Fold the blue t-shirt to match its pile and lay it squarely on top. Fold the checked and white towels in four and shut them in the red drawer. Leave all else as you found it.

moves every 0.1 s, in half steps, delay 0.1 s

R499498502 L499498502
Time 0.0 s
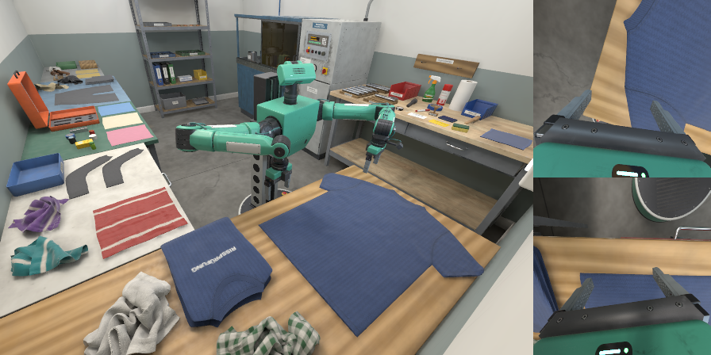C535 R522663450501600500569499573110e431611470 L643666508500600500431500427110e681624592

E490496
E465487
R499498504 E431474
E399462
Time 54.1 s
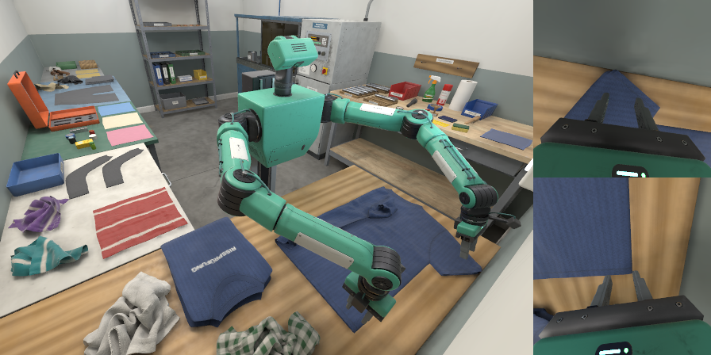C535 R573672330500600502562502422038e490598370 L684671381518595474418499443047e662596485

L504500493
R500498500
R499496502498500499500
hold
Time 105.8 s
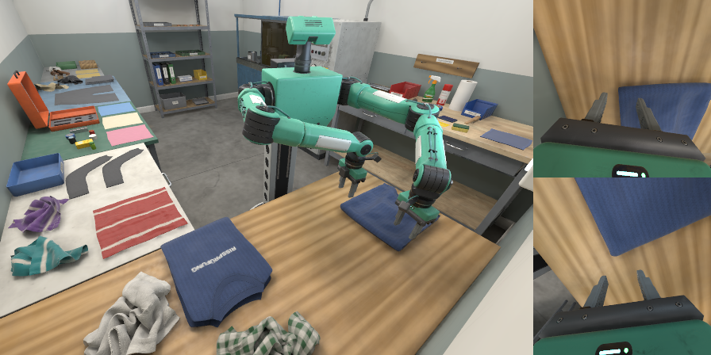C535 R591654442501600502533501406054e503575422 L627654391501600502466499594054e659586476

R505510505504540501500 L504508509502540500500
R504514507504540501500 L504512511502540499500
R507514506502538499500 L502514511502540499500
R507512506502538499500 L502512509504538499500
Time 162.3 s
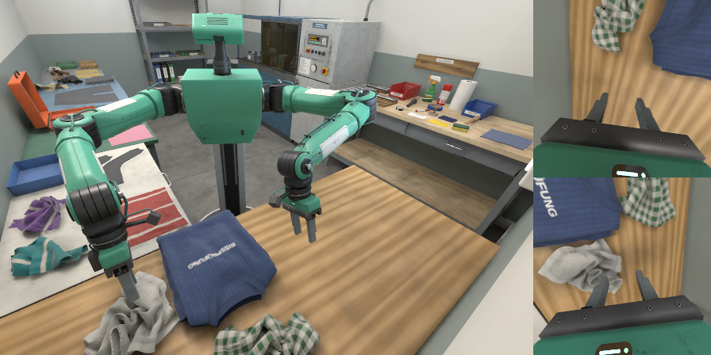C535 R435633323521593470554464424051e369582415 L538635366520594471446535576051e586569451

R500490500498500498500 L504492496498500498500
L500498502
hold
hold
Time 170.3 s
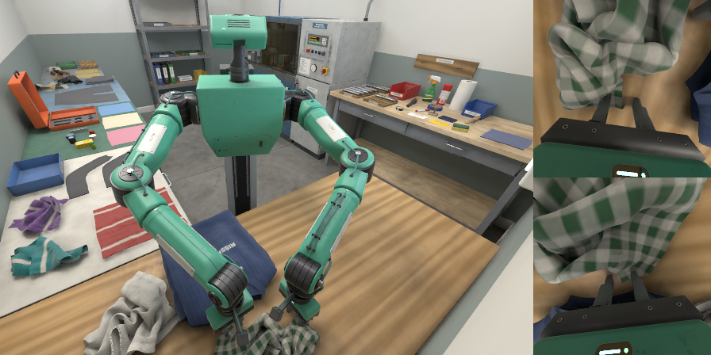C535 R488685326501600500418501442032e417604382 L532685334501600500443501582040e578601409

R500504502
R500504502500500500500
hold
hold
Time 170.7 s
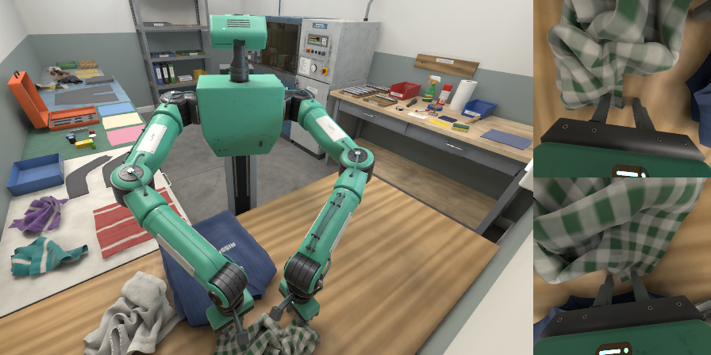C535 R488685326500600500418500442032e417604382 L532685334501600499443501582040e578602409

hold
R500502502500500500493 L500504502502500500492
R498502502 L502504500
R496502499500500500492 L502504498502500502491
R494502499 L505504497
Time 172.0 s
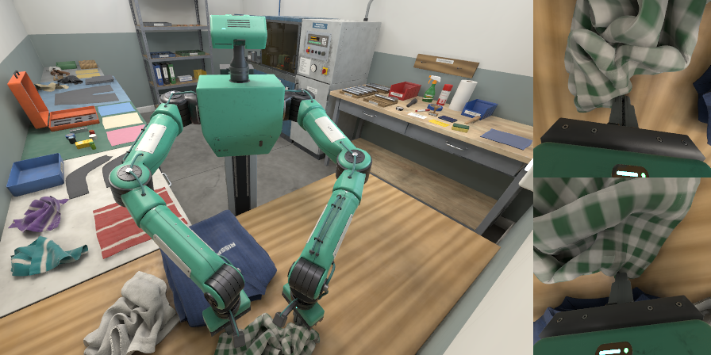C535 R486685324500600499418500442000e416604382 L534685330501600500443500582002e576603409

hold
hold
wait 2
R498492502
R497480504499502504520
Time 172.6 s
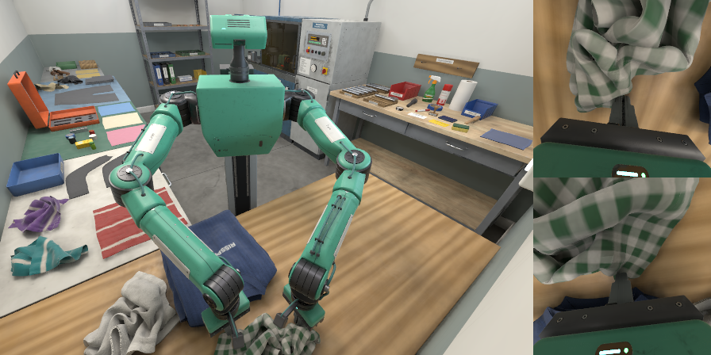C535 R485685324501600500419500442000e416604382 L534685330501600500443500582002e575603409

R505478507490502513500
R512484512483500522531 L502504502
R514496514487500518500
R511502510
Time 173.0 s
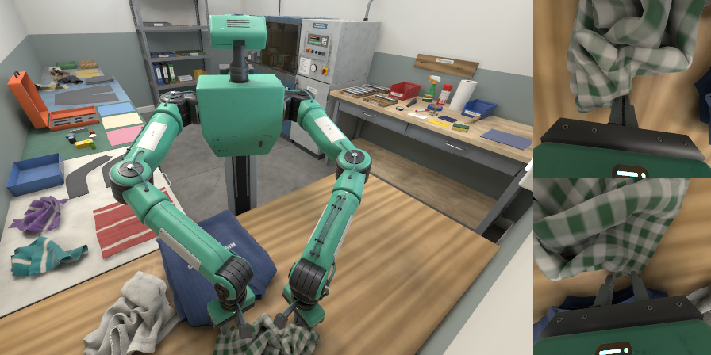C535 R487682326490599492419488443032e418601382 L534685330501600500443500582002e575603409

R503512505500500502500
R500518502
R500514502
hold
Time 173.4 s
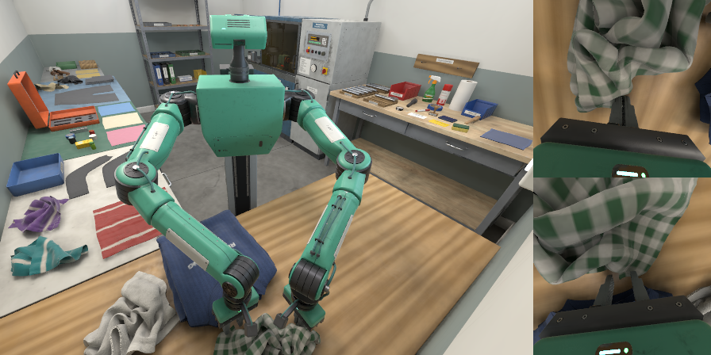C535 R487684326489599492419486443032e421601382 L534685330501600500443500582002e575603409

R500500502
hold
hold
hold
R502500502
R502502502
R502504502
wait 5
R500506500500500500495
R498506500
R494506497500500502490
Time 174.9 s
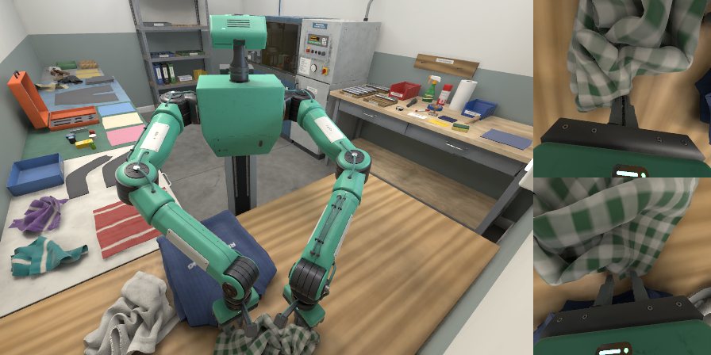C535 R488684326489599492419486443029e421602382 L534685330501600500443501582002e575603409

R492504497
R493504495500500500492
R491504495
R491504495500502502496
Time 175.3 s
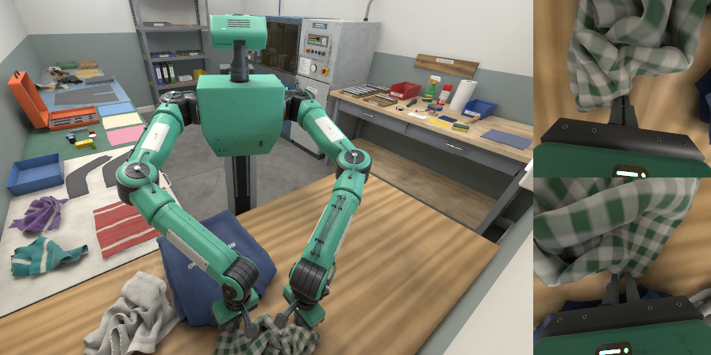C535 R487685326489599493419487443013e421602382 L534685330501600500443501582002e575603409

R491504495
R492504497
R492504497498500500500
R492504497498500500495
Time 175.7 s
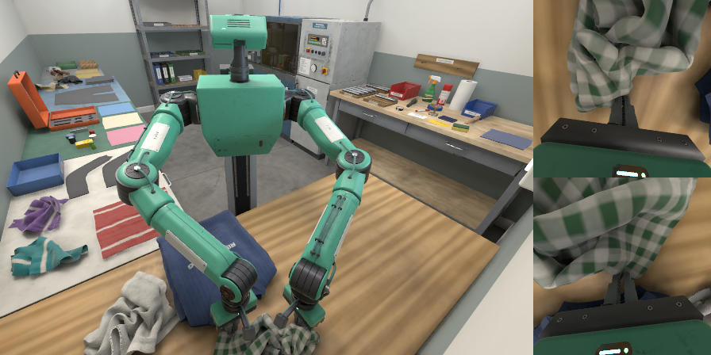C535 R486685325488599493419486443008e421602382 L534685330501600500443501582002e575603409

hold
hold
hold
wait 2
R500490500505498497500 L500494502
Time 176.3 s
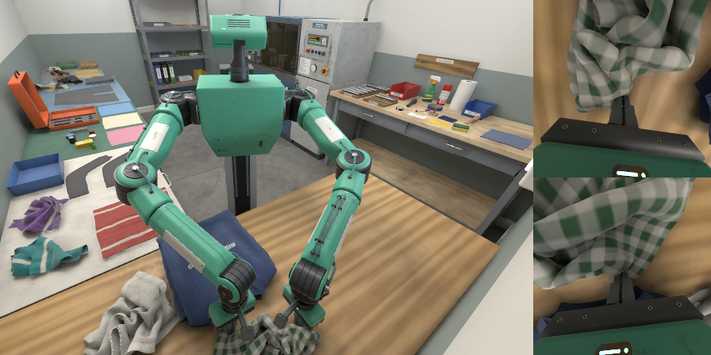C535 R485685324489599492419486443002e420602382 L534685330501600500443501582002e575603409

R500474498507494493500 L500484502
R503450496510490489500 L500466502
R505434497510488485500 L499450504500500502500
R505428495508482487500 L503438507
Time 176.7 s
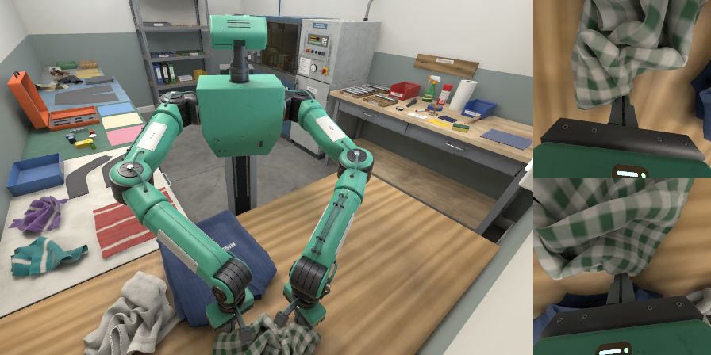C535 R486679323494600497421494439002e418600382 L534681330501600500443500582002e576601409

R505432493505474493500 L505436509
R510436489500466498500 L510436514496500497500e523462505
R510440487498464502500 L516434516493500495500e527456506
R510442487497464504500 L519434521491500495500e536458513
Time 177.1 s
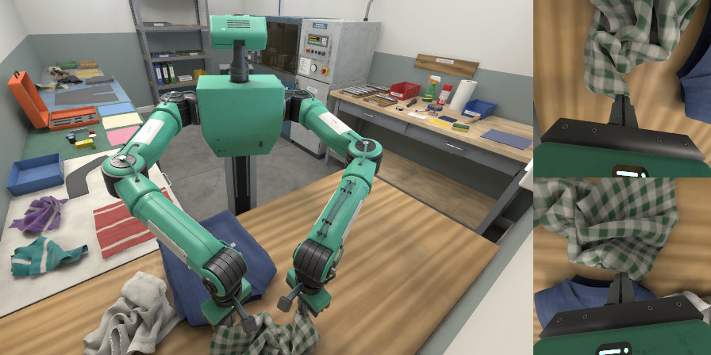C535 R487665321499600499435499424002e416595381 L536668332501600498443502582002e582594410

R508442487496464501500 L519434523493500495500e534458515
R508446487496462501500 L521438525493500493500
R506442485496462501500 L519434523493500493500
R508444487495462503500 L519438523491500495500
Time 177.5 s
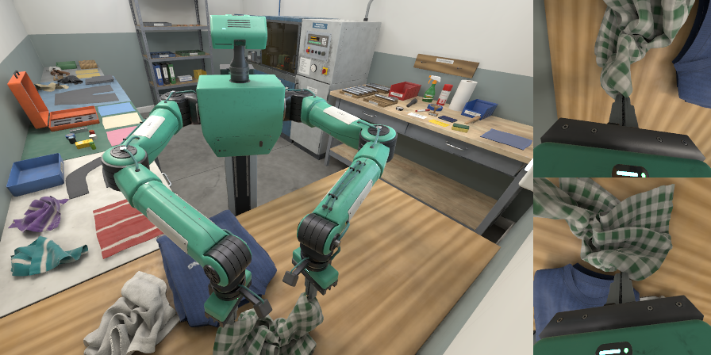C535 R489653318498600495457495410002e418588381 L540655336506600492443510582002e590584414

R508442487496464501500 L521436523491500495500
R510440489494464501500 L521436523493500495500
R508438489494464501500 L519434523495500495500
R505438491492464499500 L519434521495500495500e518464517
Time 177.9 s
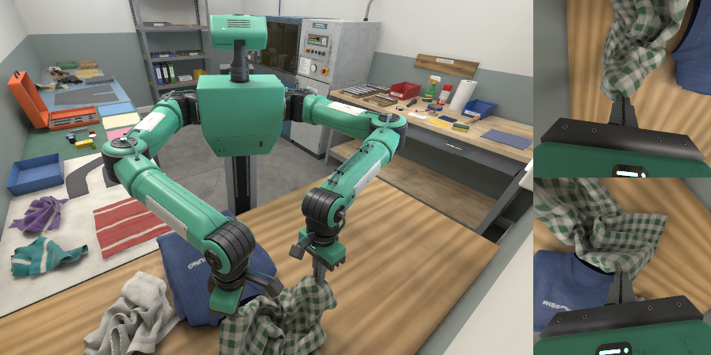C535 R491642315499600491483491402002e420583381 L544642340509599486444517581002e597577418

R505436491490464497500 L519434521495500495500e518462519
R503436490488464496500 L519434521495500495500e518468519
R503434490488464496500 L519434521495500495500e516468518
R505436493490464497500 L519436521
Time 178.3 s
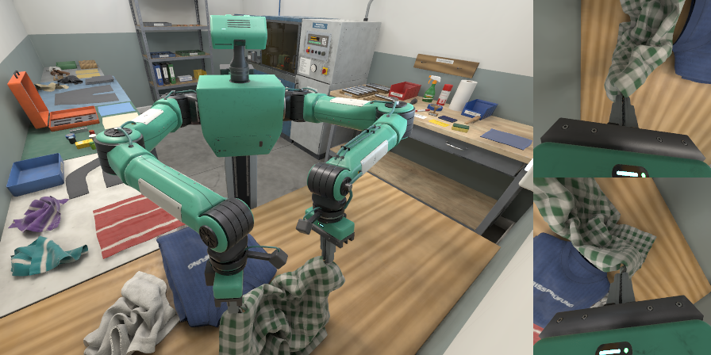C535 R492629313503599484508484402002e419576381 L549629344513598482444522580002e602569423

R507434493490464497500 L519436521496500497500
R507436491490464499500 L519434521494500497500
R505434491490464499500 L521434521495500495500
R507434493490464497500 L521434521495500495500
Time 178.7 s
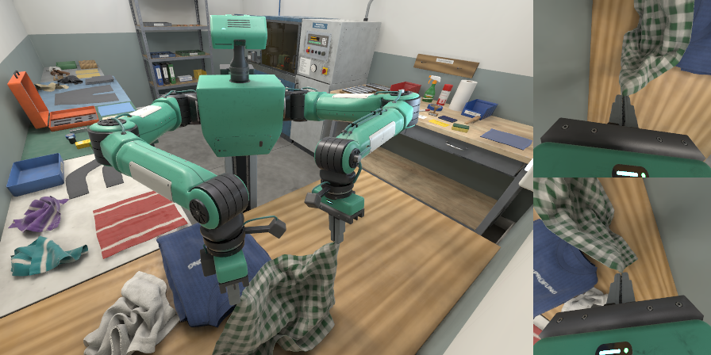C535 R494615310509597479533477409002e417571382 L553615348515597478445526579002e607563428

R505436495490466497500 L519436521495500495500e509470520
R505448495490472497500 L514448516
R503462496492480497500 L510462514498498498500
R500480498496490499500 L505480507
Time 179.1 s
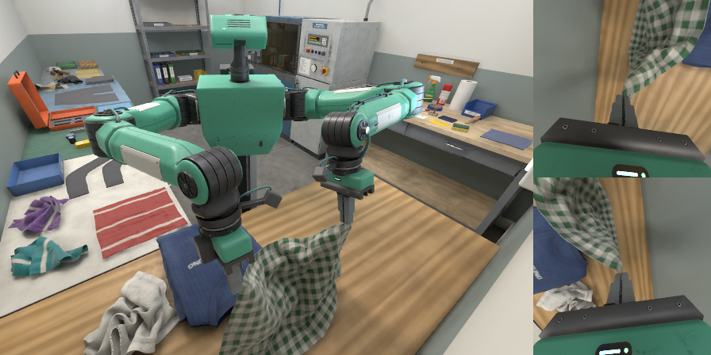C535 R495604309517595475552470420002e416566383 L557604352517595475446530578002e610557433

L502490502498500500500
L498498502
hold
hold
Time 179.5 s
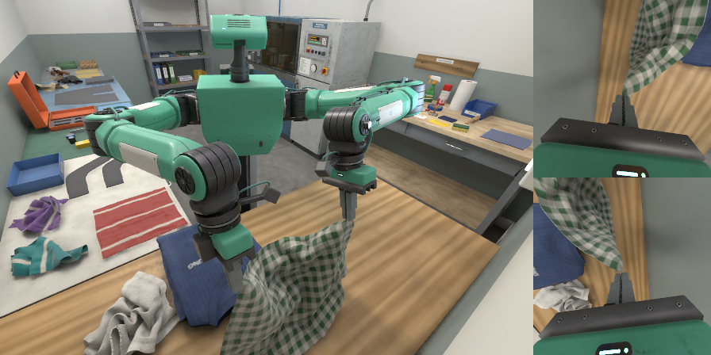C535 R496602308517595475554470422002e416566383 L557602352517595475445531578002e610556434

hold
R497498504
R495498503 L498498502
hold
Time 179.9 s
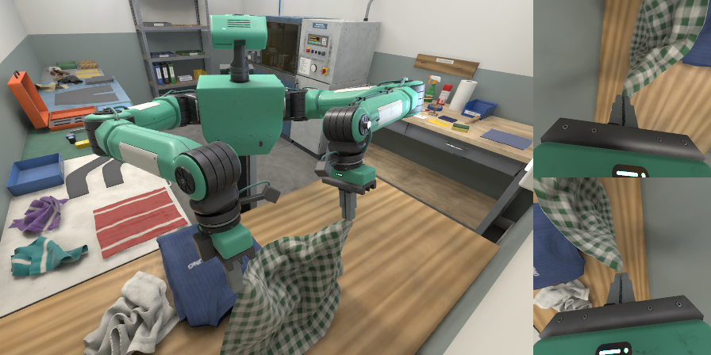C535 R495602309517595475554470422002e416566383 L557602352517595475445531578002e610556434

hold
hold
hold
hold
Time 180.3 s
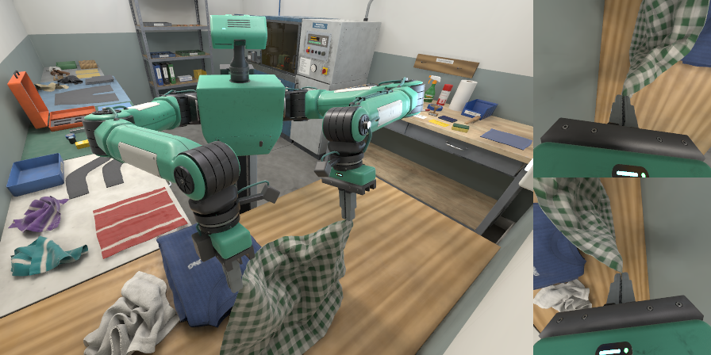C535 R495602309517595475554470422002e416566383 L557602352517595475445531578002e610556434

hold
hold
hold
R503494508 L506494511
R506490515 L517490523
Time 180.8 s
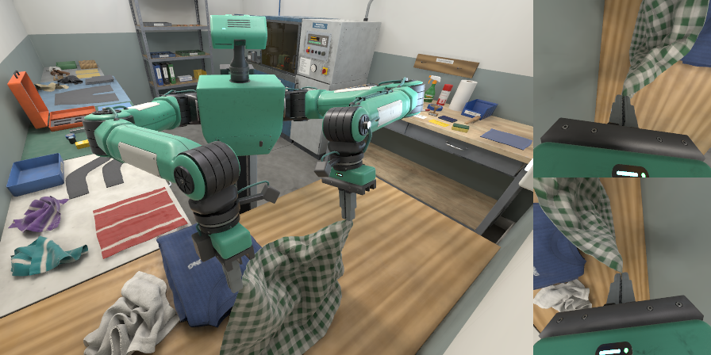C535 R495602309517595475554470422002e416566383 L557602352517595475445531578002e610556434

R511486522500498500500 L529486535
R512482528 L536484544
R514482528 L540482546
R512482528 L542480546e532498541
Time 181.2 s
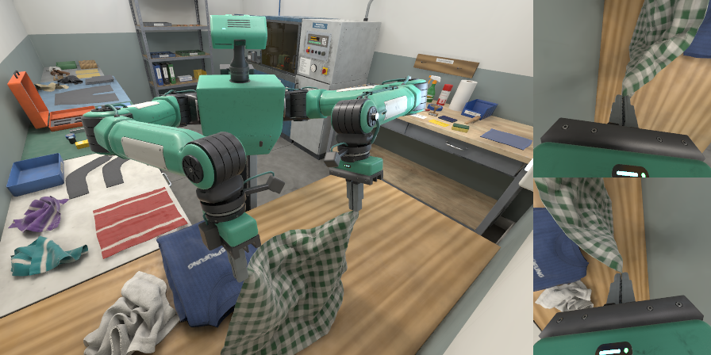C535 R498599313517595475555470422002e415564383 L564600359517595474445531578002e616556440

R514482528 L540480546e530496543
R512482528 L540482546
R512482528 L540482546
R512482528 L540482546
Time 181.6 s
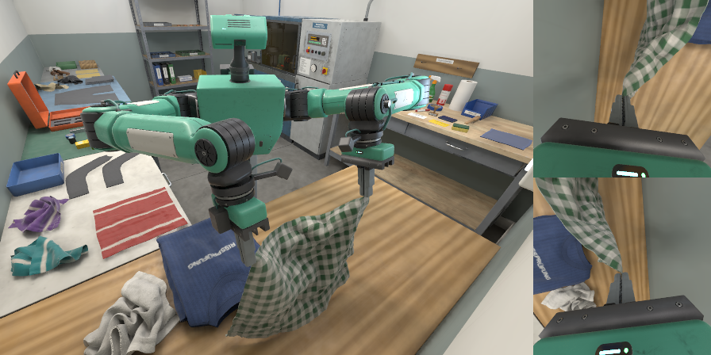C535 R501596318517595475555470422002e415562384 L572596368517595474445531578002e623556450

R514482528 L540480546
R514482528500500498500 L540480546
R514482528 L540482546
R512482528 L540482546
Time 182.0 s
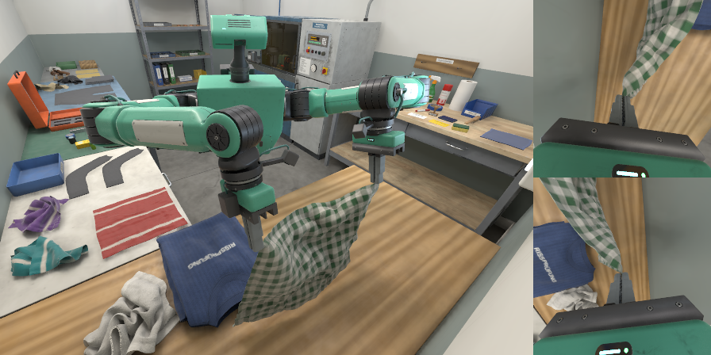C535 R504593324518595475555469422002e416560384 L581593378517595474445531578002e630558460

R512482528 L540482546
R512482528 L538482544e516502543
R509484523 L531484537e513502536
R505488519 L520486527
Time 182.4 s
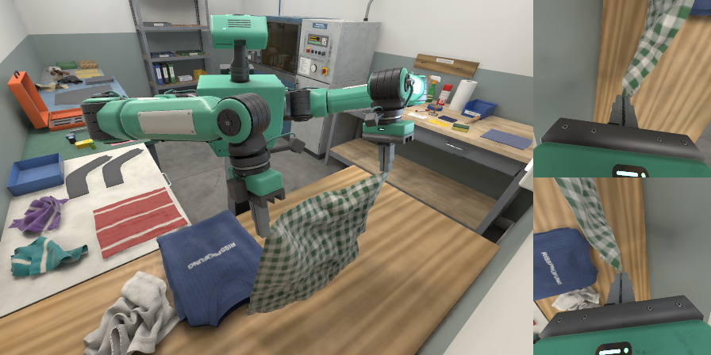C535 R507590329518595475555469422002e416558385 L590590387517595474445531578002e635560471

L508492515502500498500
L501496506
hold
R498498502
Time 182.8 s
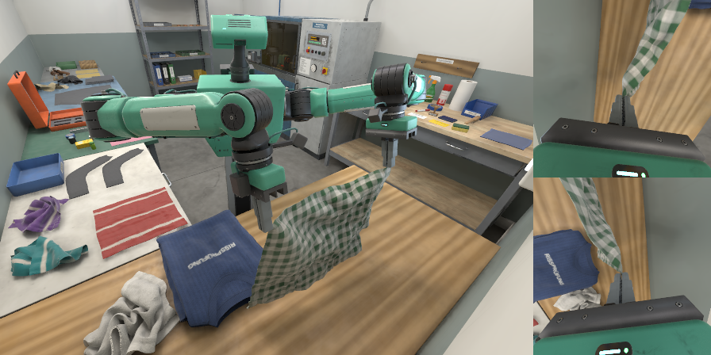C535 R508589330518595475555470422002e416557385 L592589389518595475446531578002e636560474

hold
hold
hold
hold
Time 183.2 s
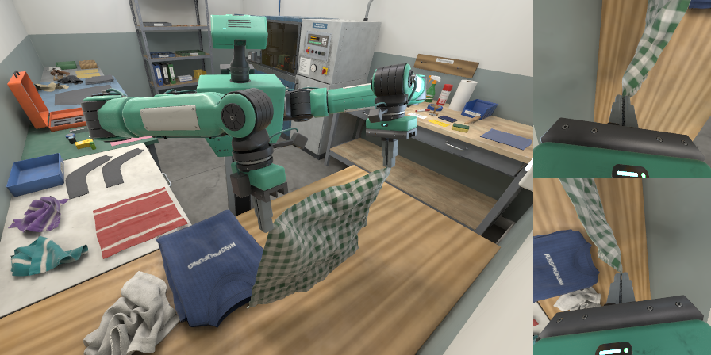C535 R508589330518595475555470422002e417557385 L592589389518595475446531578002e636560474

hold
hold
L498498502
hold
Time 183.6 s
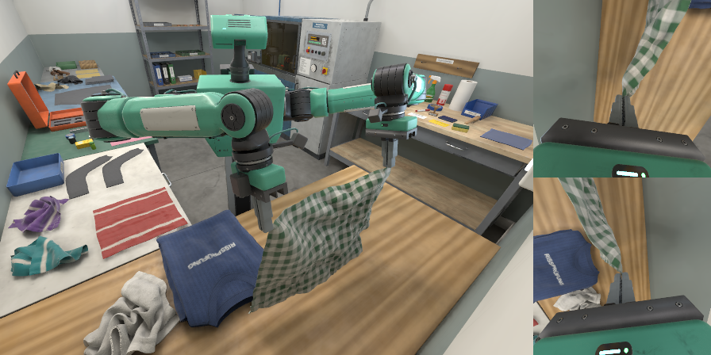C535 R508589330518595475555470422002e417557385 L592589389518595475446531578002e636560474

hold
hold
hold
hold
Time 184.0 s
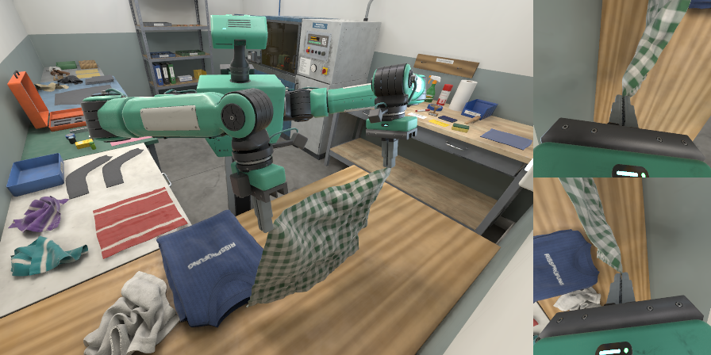C535 R508589330518595475555470422002e417557385 L592589389518595475446531578002e636560474

hold
hold
hold
hold
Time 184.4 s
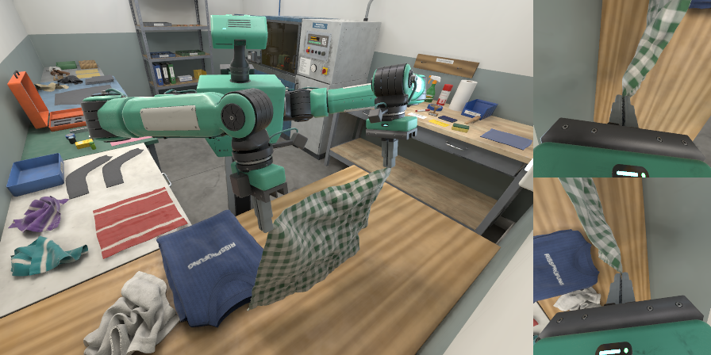C535 R508589330518595475555470422002e417557385 L592589389518595475446531578002e636560474

hold
hold
hold
hold
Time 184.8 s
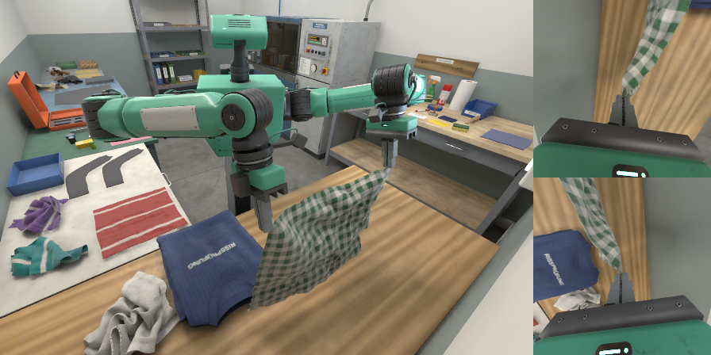C535 R508589330518595475555470422002e417557385 L592589389518595475446531578002e636560474

hold
hold
R501492506 L507490509
R507484509 L519484519
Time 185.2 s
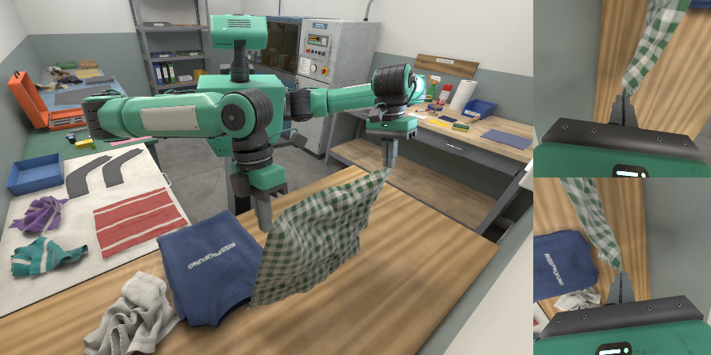C535 R508589330518595475555470422002e417557385 L592589389518595475446530578002e636560474

R514474514498500500500 L536474529
R519468519 L545468537498500500500
R521466519 L549466537
R519468519 L549468537
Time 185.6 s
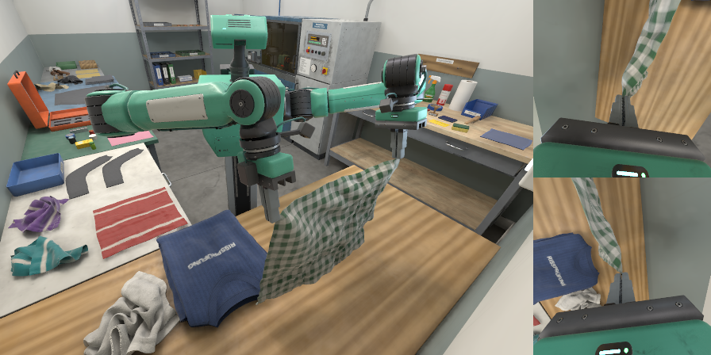C535 R512584333518595475555469422002e419555386 L600584395518595474445531578002e638562481

R514474514 L540472530
R509480509 L527478522
R503488507 L510488512
L501494506
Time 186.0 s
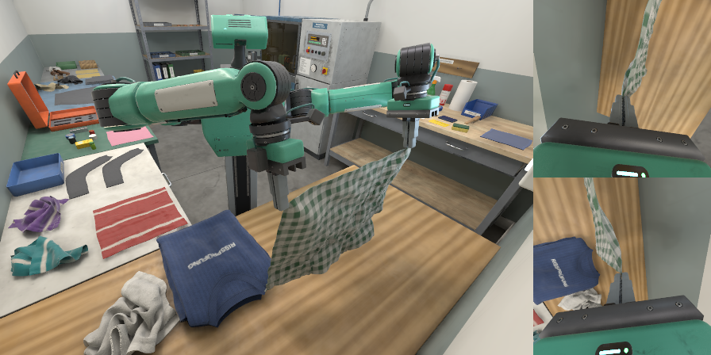C535 R515579335518595475555469422002e423552387 L608579400518595474445531578002e640565487

hold
hold
hold
hold
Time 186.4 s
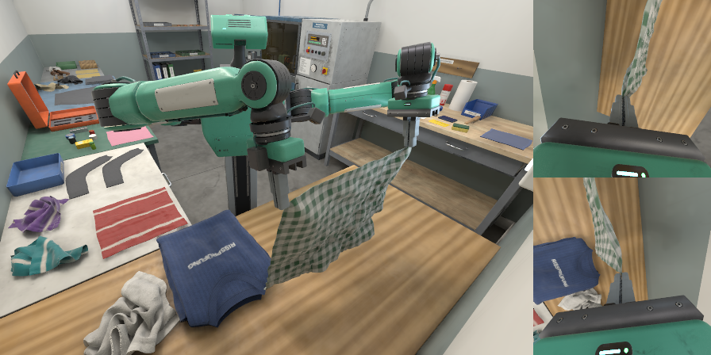C535 R515579336518595475555469422002e423551387 L608579401518595475445531578002e640565488

hold
B498501502
B492505506
B483510512
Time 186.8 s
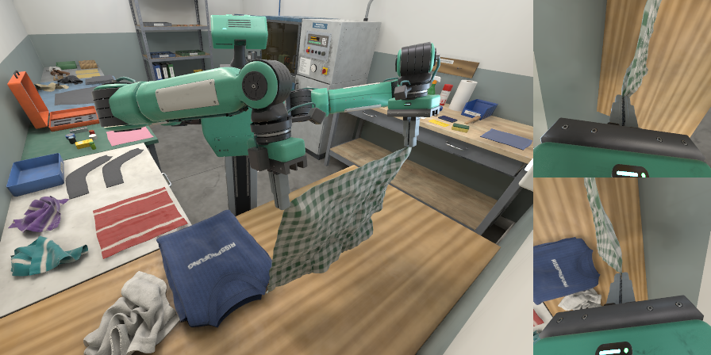C535 R516579336518595475555469422002e424551387 L609579401518595475445531578002e640565488

B474516519
B465520527
B457525532
B451528537
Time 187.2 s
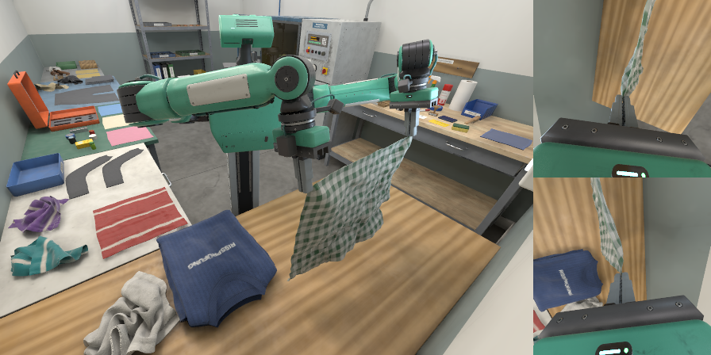C535 R531579352520595476560469426002e434551395 L620579423520595476440531574002e645565508

B446531541
B441532544
B439534546
R495496503498500499500 L495496503 B438534547
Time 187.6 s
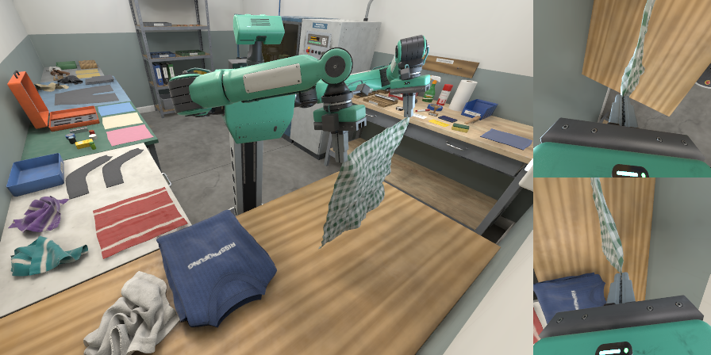C535 R558579384522595479568469433002e455551415 L638579465522595478432531566002e652565551

B438534547
B440533545
B444532542
B449529539
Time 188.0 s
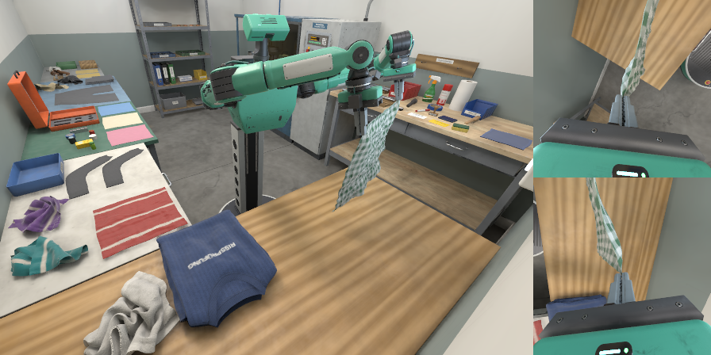C535 R583579424525595481576469443002e477551440 L651579515525595481424531557002e654565601

B454526534
B462522529
B470518523
R495500497 B479513517
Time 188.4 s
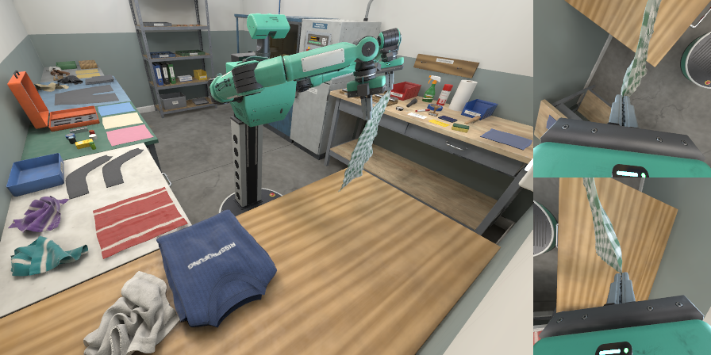C535 R597578454527595483581468451002e491552461 L656579551527595484419531549002e651565639

B488507509
hold
hold
hold
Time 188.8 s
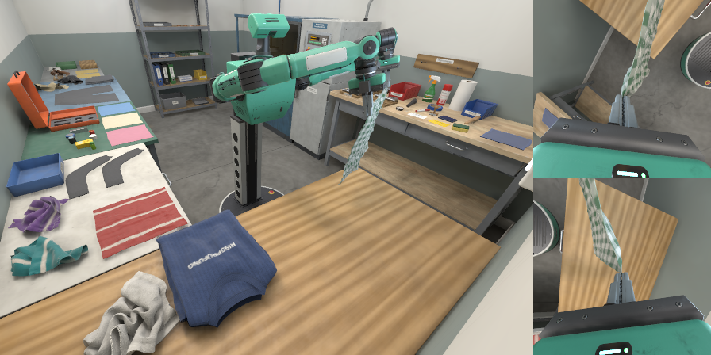C535 R600579461527595484582469453002e495552468 L657579559527595484418531547002e649565651

hold
hold
hold
hold
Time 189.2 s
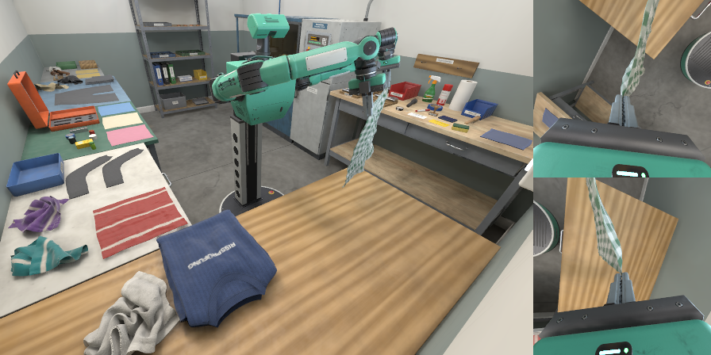C535 R600579461527595484582469453002e495551468 L657579559527595484418531547002e649565651

hold
R496498499
hold
hold
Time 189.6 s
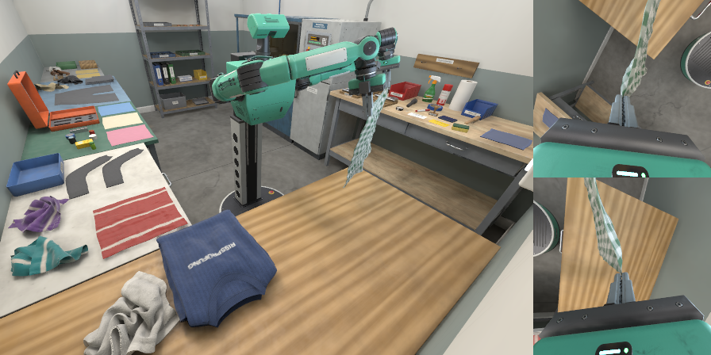C535 R600579460527595484582469453002e495551468 L657579558527595485418531548002e649565651

E502497
E506492
E508489
hold
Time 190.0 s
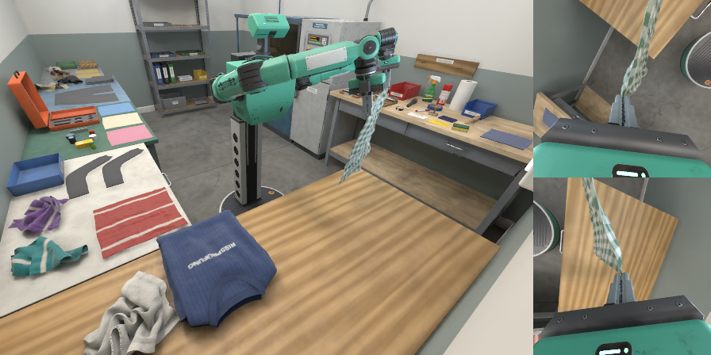C535 R600579461527595484582469453002e495551468 L657579559527595484418531548002e649565651

hold
hold
hold
hold
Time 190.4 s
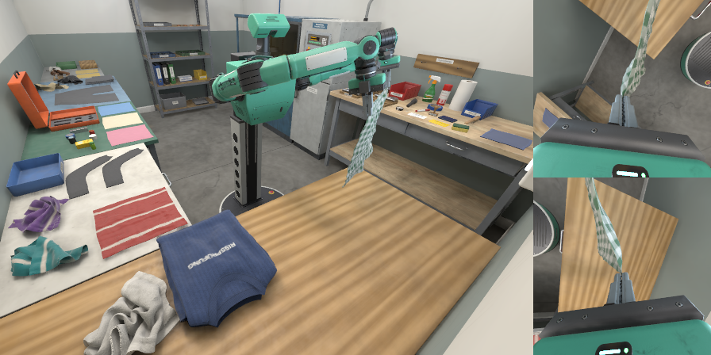C535 R600579461527595484582469453002e495551468 L657579559527595484418531548002e649565651

hold
hold
hold
hold
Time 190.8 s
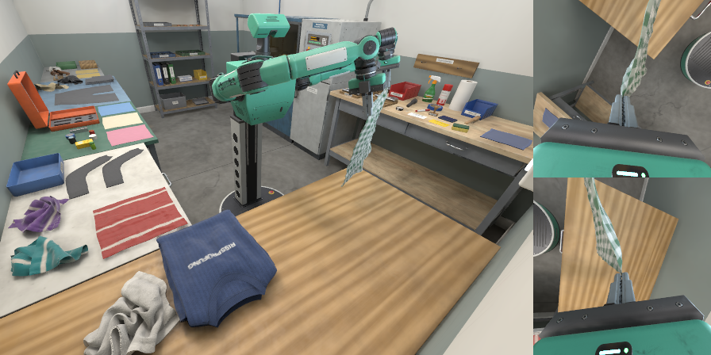C535 R600579461527595484582469453002e495551468 L657579559527595484418531548002e649565651

hold
hold
hold
R482502502500502500500 L487500501500502500500
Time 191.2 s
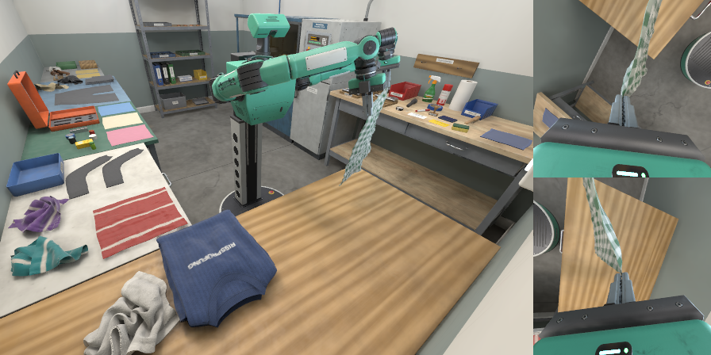C535 R600579461527595484582469453002e495551468 L657579559527595484418531548002e649565651

R464504506500504500500 L478504500500504500500
R443508509500506500500 L466506496500506500500
R429510511500508500500 L457508495500508500500
R423512512500510500500 L453510494500510500500
